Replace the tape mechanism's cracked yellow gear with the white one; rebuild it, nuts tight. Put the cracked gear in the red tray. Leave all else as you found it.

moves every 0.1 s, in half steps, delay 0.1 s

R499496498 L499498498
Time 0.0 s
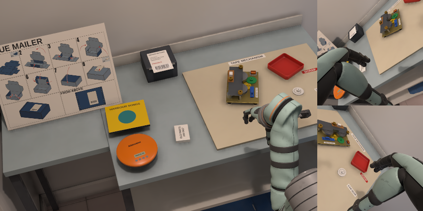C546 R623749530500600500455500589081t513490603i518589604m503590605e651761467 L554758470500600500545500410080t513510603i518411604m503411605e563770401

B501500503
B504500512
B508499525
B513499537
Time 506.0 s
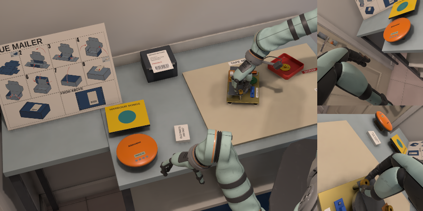C546 R552790545501600500405501468002t513529604i513552606m506536555e637712548 L499758434500600500592500460080t513510603i518411604m503411605e549770387

R501498491499570503500e543566471
R503498495500580500500m500501499e540600457
R503496497502594499500
R501496497502604499500
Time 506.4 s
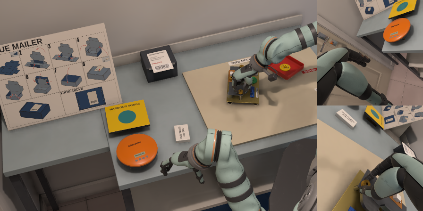C546 R552790544500600498403501523002t511529604i513551606m506537554e644722543 L499758435500600500592500460080t513510603i518411604m503411605e549770387

R500496500503606501500
R500496500504598501500
R499496498502582499500
R499496498501562497500
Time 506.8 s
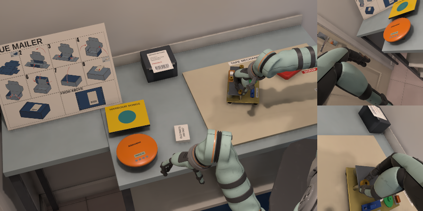C546 R552790544499600499446500584003t513529605i513551606m506537553e640746532 L499758434500600500592500460080t513510603i518411604m503411605e549770387

R502498499501544497500
R501496497502526499500
hold
R501496497502502499500
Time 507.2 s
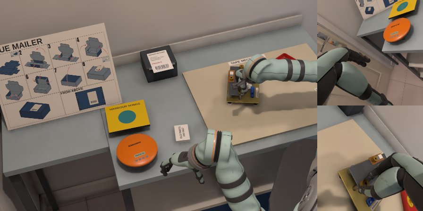C546 R552790544499600499478501598003t513528605i513550605m506537553e631757523 L499758434500600500592500460080t513510603i518411604m503411605e549770387

hold
hold
R499496498500496500500t501506498i501495498
R501496497500490500500t501500500i500499500
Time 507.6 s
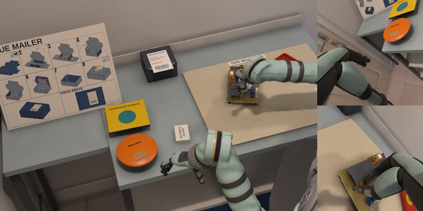C546 R551790544500600500478500598003t513528605i513550605m506537553e631757523 L499758434500600500592500460080t513510603i518411604m503411605e549770387

R501496497500474500500t500499500i500501500
R501496497500452500500t500498500i500501500
R503496497500426500500t500498500i500502500
R503496497500404500500t500497500i500503500
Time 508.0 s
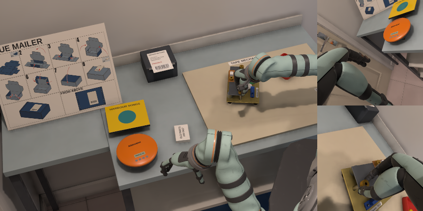C546 R551790544500600500453500588007t513526605i513553606m506537553e636751528 L499758434500600500592500460080t513510603i518411604m503411605e549770387

R503496497500396500500t500496500i500505500m500500502
R503498495498396501500m500499506e519380557
R501496496498404501500i500502500
R501494497499412503500m499499506
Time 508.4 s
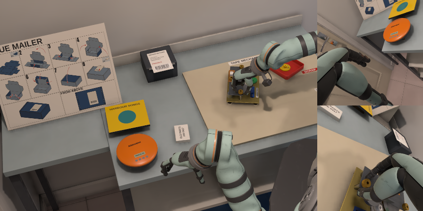C546 R552791544501600500405501530012t513522605i513557606m506537557e644728541 L499758434500600500592500460080t513510603i518411604m503411605e549770387

R503494501499418503500t500500499i500499500m499500504
R502494506500424500500m500500502
R499494504500426500500m500501502
R500496500498416501500
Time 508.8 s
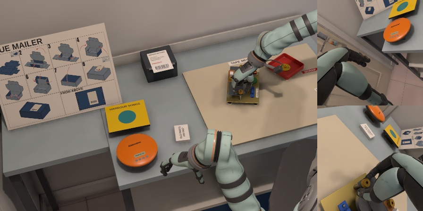C546 R552790545501600501404501471012t513522604i513557606m505536561e638711548 L499758434500600500592500460080t513510603i518411604m503411605e549770387

R499496496498404501500
R499494496499398503500
R499494496500396500500
R498496494500396500500
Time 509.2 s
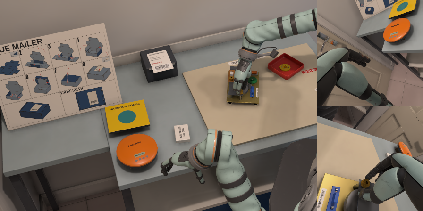C546 R552790545499600500448499415012t513522604i513557606m505537563e629720548 L499758434500600500592500460080t513510603i518411604m503411605e549770387

R498496494502396499500
R499496496502406499500
R501496497501422497500
R503496497503442497500
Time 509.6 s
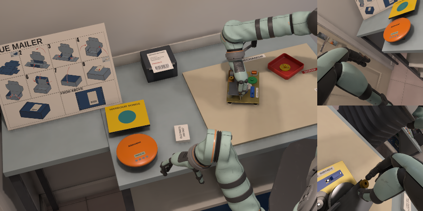C546 R551790544499600499518499402012t513522604i513557606m505537563e612725548 L499758434500600500592500460080t513510603i518411604m503411605e549770387

R503496497504460499500
R501498497502478499500
R501498497
hold
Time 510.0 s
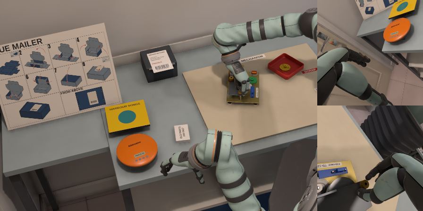C546 R551790544499600500543500410012t513522604i513557606m505537563e606725547 L499758434500600500592500460080t513510603i518411604m503411605e549770387

hold
R501496497i500497500
R501496497500502500500t500504501i500493500
hold
R501496497500502500500t500504500i501493499
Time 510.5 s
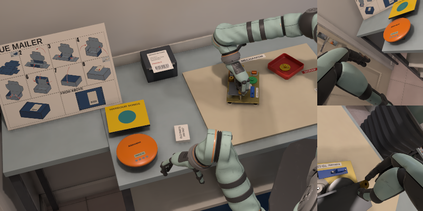C546 R552790544500600500542500409009t513523605i513553606m505537563e606725547 L499758434500600500592500460080t513510603i518411604m503411605e549770387

R501496497500506500500t500506500
R501498497500512500500t500506500i500498500
R499496498500528500500t500504499i500495499
R500496500500548500500t500507497i501491497m500500498
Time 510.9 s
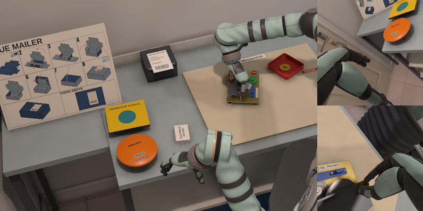C546 R552790544500600500535500406005t513526605i513551606m505537563e607725547 L499758434500600500592500460080t513510603i518411604m503411605e549770387

R502498499500574500500t501510496i502486495m500500497
R502498499500594500500
R503496501500602500500i502488496m500500497
R503496501501604502500
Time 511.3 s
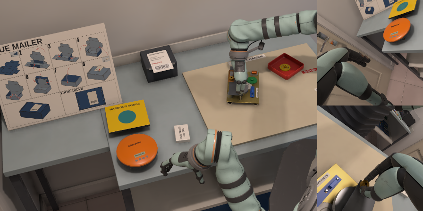C546 R551790544500600500477500403003t512527604i513550606m505537560e618725548 L499758434500600500592500460080t513510603i518411604m503411605e549770387

R504496501501606502500m500500497
R504496499500604500500
R504498499500594500500e543448502
R504498499501582502500m500500498
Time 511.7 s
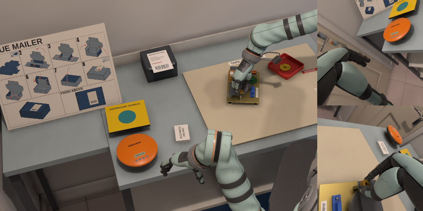C546 R552790544501600500415501447003t512528604i513551606m505537557e634718548 L499758434500600500592500460080t513510603i518411604m503411605e549770387

R503498497501576502500e517468501
R504498492500574500500e529520486
R504496492500574500500t502508498m500500498e543566471
R503498497501582502500
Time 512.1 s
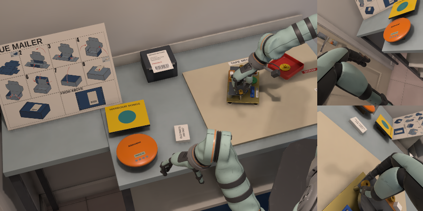C546 R552790544501600499400501502003t511528604i513551606m505537555e640713547 L499758434500600500592500460080t513510603i518411604m503411605e549770387

R501498497503596501500
R501496497502604499500t504508498m500501498
R502496499502606499500
R501496497502598499500
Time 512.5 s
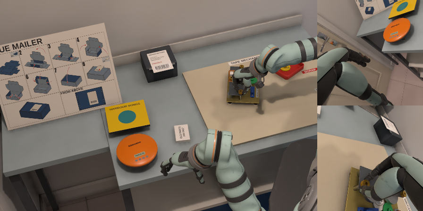C546 R552790544500600498426501568003t512528604i513551606m505538553e644735538 L499758434500600500592500460080t513510603i518411604m503411605e549770387

R501496497502584499500
R501496497504564499500
R501496497504544499500
R501496496502526499500
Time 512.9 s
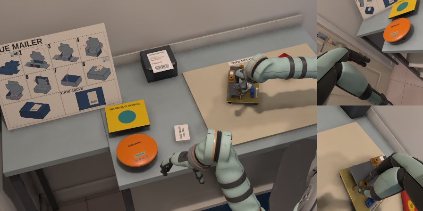C546 R552790544499600500474500597004t513527604i513550606m505538553e634754527 L499758434500600500592500460080t513510603i518411604m503411605e549770387

hold
hold
hold
R501496497500496500500t501507498i501491497
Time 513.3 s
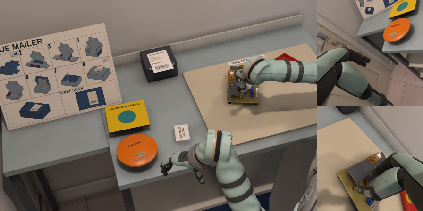C546 R552790544499600500481500598004t513527604i513550606m505538553e631757523 L499758434500600500592500460080t513510603i518411604m503411605e549770387

R501496497500490500500t500502499i500497499
R501496496500472500500t500499500i500501500
R501496496500450500500t500499500i500501500
R503496497500426500500t500498500i500501500
